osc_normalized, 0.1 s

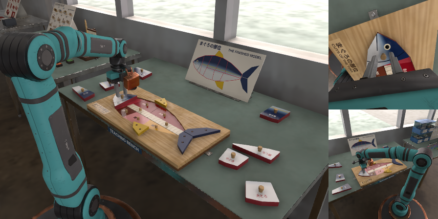R 522 149 67, 0 0 -100, 96 -29 0, 32. Base. Camera -371 -709 663, 72 49 -49, 55 -83 -3

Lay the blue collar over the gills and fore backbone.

[-0.007, 0.103, 0.022, 0.000, 0.000, 0.085, 0.42, 0.000, 0.000, 0.000]
